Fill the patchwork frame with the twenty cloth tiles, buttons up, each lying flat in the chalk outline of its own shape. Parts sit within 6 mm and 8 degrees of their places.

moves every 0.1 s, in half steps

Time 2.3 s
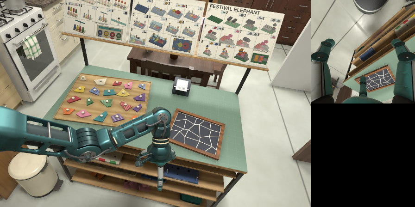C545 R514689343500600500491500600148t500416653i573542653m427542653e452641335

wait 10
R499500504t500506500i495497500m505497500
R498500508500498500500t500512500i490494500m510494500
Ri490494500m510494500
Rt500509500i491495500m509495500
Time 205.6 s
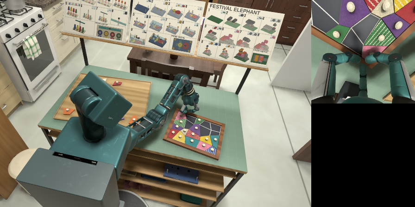C545 R561725457501600500403501523015t500484636i513507635m486508636e510700414

R374498560500452502500i502501501
R375500558500452502500
R377500559500452502500
R377500559500452502500
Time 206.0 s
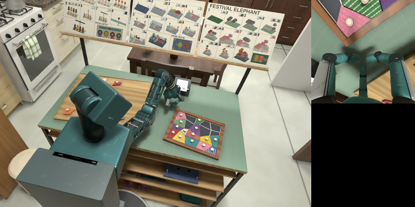C545 R536725469500600500401500488016t500483636i514508636m486508636e496707419

R375500558500452500500
R375500558500452500500
R375500558500452502500
R377500559500452502500
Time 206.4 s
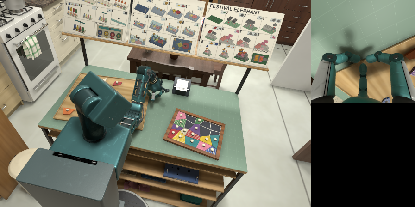C545 R510725481500600499411500455016t500483636i514508636m486508636e482708423

R375500558501452502500
R375500558502452500500
R375500558502452500500
R374500560502452500500
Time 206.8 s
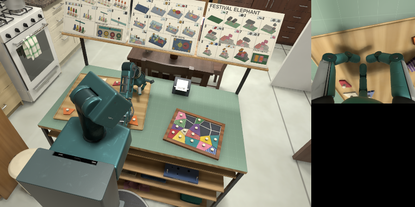C545 R484725493500600499431500428016t500483636i514508636m486508636e468705426

R377500559500452502500
R377504559500452502500
R379510557502454500500
R393516550504460501500
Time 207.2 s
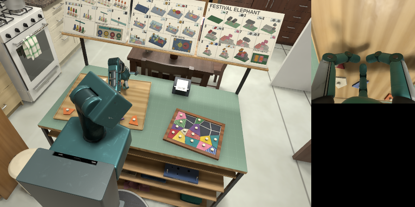C545 R458726505501600499459499409016t500483636i514508636m486508636e457696430

R412516542501466502500
R439514531501476502500
R460508521502484500500
R483506510502492500500
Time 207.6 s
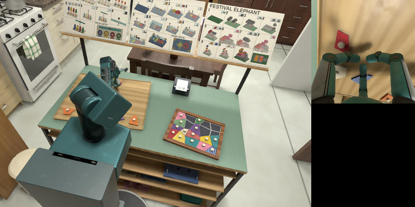C545 R444729511500600499477499403016t500483636i514508636m486508636e450686431

R495500505
R501500502
hold
hold
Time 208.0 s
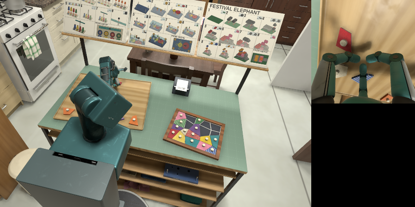C545 R443729512500600499479499402016t500483636i514508636m486508636e450685431

hold
R508502518511502498500t500501500i499499500m501499500
R515502541524504495500t500503498i496498498m504498498
R523498559535504492500t500501500i499499500m501500500
R524494570544502490500t500503499i496498498m503498498
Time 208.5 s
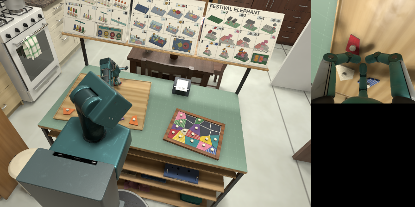C545 R446729520503599513477514404012t500485635i512507635m488507635e451688431

R522494569544500488500t500500501i501500501m499501501
R517498560539498491500
R509508541529496492500
R505520524519496496500
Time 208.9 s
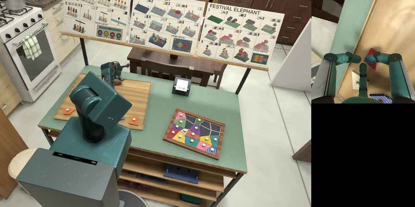C545 R450729532509592539480540411012t500485636i512507636m487507636e451693430

R502526511511498498500
R501528504
R500526502
R499522498
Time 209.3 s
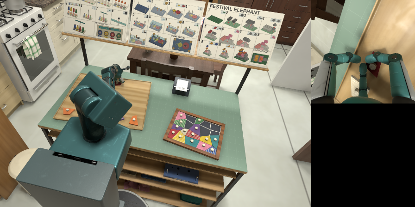C545 R450734534509590543481544412013t500485636i513507636m487507636e451696429

R498512491496500501500
R496506483492500500500
R494500472487500503500
R491502461481500504500
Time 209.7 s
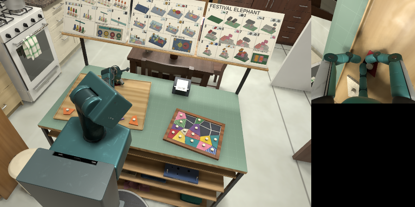C545 R449736531509592538480539410013t500485636i513507636m487507636e451699428

R491500453476500507500
R487500443471500508500
R488502439468500507500
R486502439468500507500
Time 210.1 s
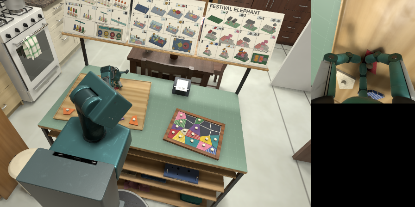C545 R447737519504598520479521404013t500485636i513507636m487507636e451700427

R486500445472500506500
R488502454476500505500
R494500466481500504500
R497498477485500503500t500497500i503502500m497501500
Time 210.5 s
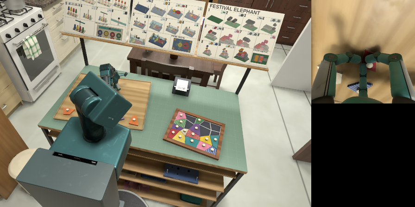C545 R444737509501600504479504402013t500485636i513507636m487507636e451699427

R500492492t500492500i507504500m493504500
R500482502
R500472502
R500472498500502500500
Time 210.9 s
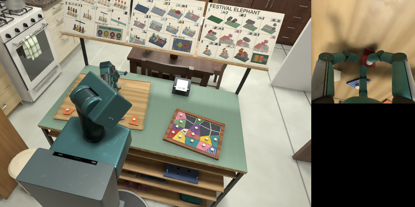C545 R444734508500600500479500402027t500478636i519511636m481511636e451696429

R497482485500516502500
R493494476500530502500
R492502473500534500500
R493504478498528500500
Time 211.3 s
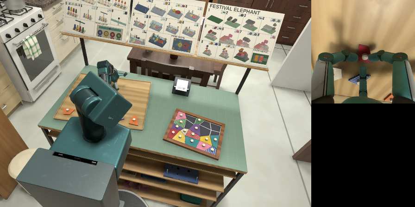C545 R443732504500600500463500407029t500477636i520511636m480511636e449699427

R497502487498516500500
hold
hold
R500500500
hold
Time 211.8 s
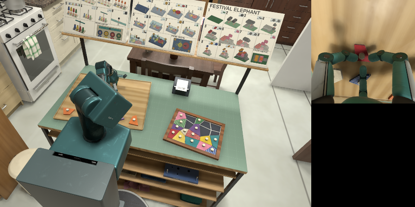C545 R443732502500600500456500410029t500477636i520511636m480511636e448699427

hold
R503504503
R505508503
R505516503
R502522500
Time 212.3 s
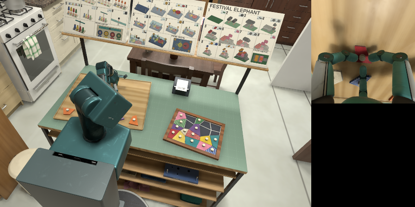C545 R443733503500600500456500410029t500477636i520511636m480511636e448700427

R500524500500500498500
R500518500t500503500i498499500m502499500
R500510500t500506500i496498500m504498500
R500504500
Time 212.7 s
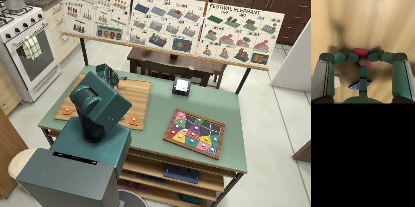C545 R444737503501600500457500410025t500480636i518511636m482511636e448702426

Rt500504500i496498500m504498500
Rt500503500i496498500m504498500
Rt500503500i496498500m504498500
Rt500504500i496497500m504498500
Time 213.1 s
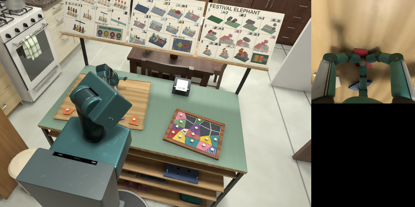C545 R444737503501600500456500410016t500484637i514508637m486508636e448702426

Rt500498500i496497500m499500500
Rt500500499i499500500m501500500
Rt500505496i493496495m508495495
Rt500512493i487493489m515491489
hold
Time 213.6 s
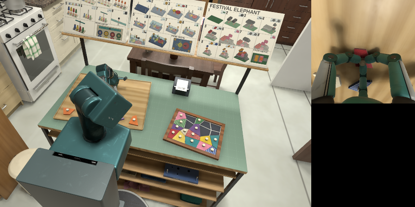C545 R444737503501600500456500410012t500485636i511506636m487507636e448702426

R500496500
R500478500t500509494
R504458499500504502500
R521444491501524502500
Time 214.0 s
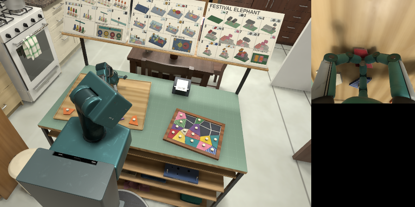C545 R444733503500600500456500410011t500486636i511506636m487507636e448700427

R542442481500546500500
R560436473500570500500i487493490
R573434470502586500500t500511493i485492488m516491488
R586440477508592500500t500512492i484491486m517490486
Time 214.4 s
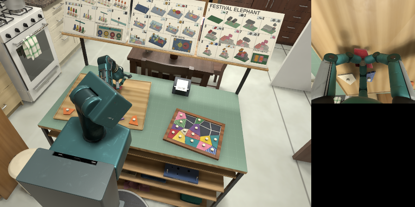C545 R455721498499600501421500438011t500486635i511506636m487507636e451694429

R593448490512592501500t500513491i483490485m518490485
R605458507520590501500
R619466520527586498500
R629478527533582500500
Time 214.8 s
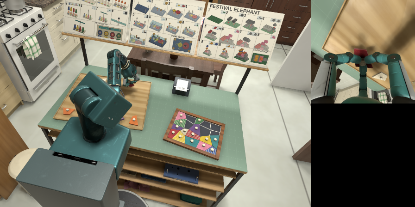C545 R473712498502599513401503490011t500486635i511506636m487507636e460687432

R635486528536578503500
R636492527539578507500
R632492526544576515500
R620492523546576521500
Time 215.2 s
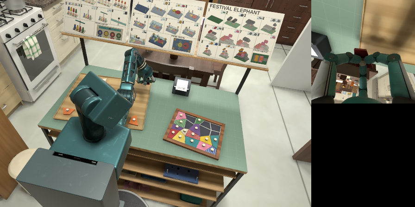C545 R504709505512592537414491550011t500486635i511506636m487507636e474681433

R609492518547574526500
R595492515548574532500
R585496512547572536500
R574496508544572539500t500511492i485491487m517491486
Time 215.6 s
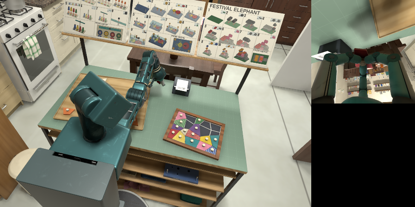C545 R524708509519579558455454577011t500486635i511506636m487507636e488678430

R567498504540572540500t500513491i483491486m519491485
R561498496537572544500m519491485
R556498491534572547500m519491485
R552500482529574550500m519491485
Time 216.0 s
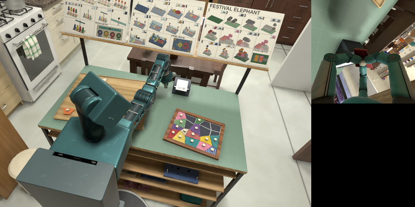C545 R536707510527570565506431572011t500486635i511506636m487507636e498677427

R549498477524574553500m519491485
R545500468520572554500m519491485
R542500461517572556500m519491484
R540502452511570558500m519491484
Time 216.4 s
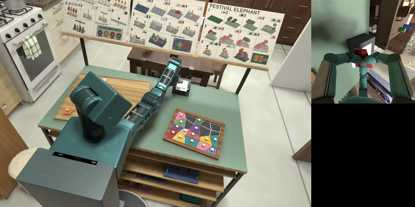C545 R547707503535573559569437537011t500486635i511506636m487507636e508678422

R540500446508570560500m519491484
R540502436502572558500m519491484
R543506424498572559500m519491484
R548506411494572558500m519491484
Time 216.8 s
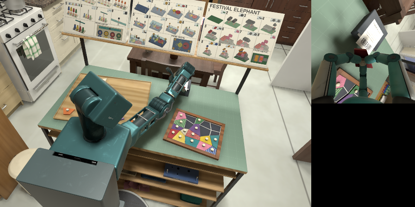C545 R555708490529585544596472491011t500486635i511506636m487507636e517680415

R555506398493574556500m519491484
R560506389488574549500i483491486m519491484
R564508382483576543500i483491486m519491484
R563508377481576537500t500511492i485492488m517492486
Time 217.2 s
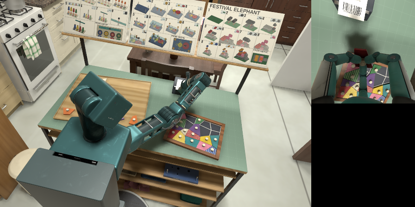C545 R567710467515595526582502443011t500486635i511506636m487507636e528685404

R563510377478578530500t500509494i488494491m514494489
R561512385479582526500m514494489
R558514395480588522500i488494491m514494489
R560520414486590517500i488494491m514494489
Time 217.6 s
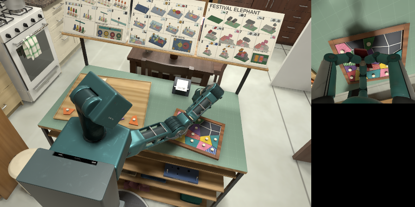C545 R579712442504600506536504407011t500486635i511506636m487507636e535689393

R562528431489592510500i487493491m515494489
R566538446494592507500t500511493i486492489m517493487
R570544455497592503500t500512492i484491487m519492485
R571550464498586500500t500513491i483491486m519492484
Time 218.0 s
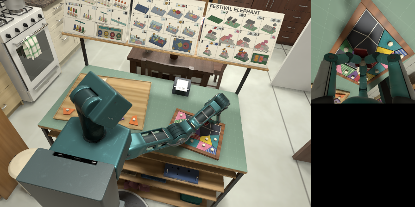C545 R593719430499600500472500404011t500486635i511506636m487507636e537694386

R565552468499578498500i483491486m519492484
R556548474499564498500i483491486m519492484
R544542480499550498500i483491486m519492484
R525532490499530498500i483491486m519492484
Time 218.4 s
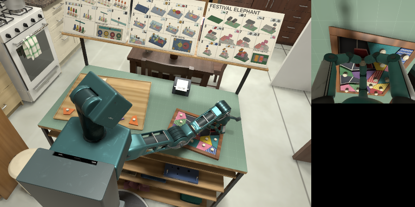C545 R605729424499600500431499428011t500486635i511506636m487507636e538695384

R509526498i483491486m519492484
R500514502500502498500t500511492i485492488m518493486
Rt500509494i488494491m515495489
R500500500i488494491m515495489
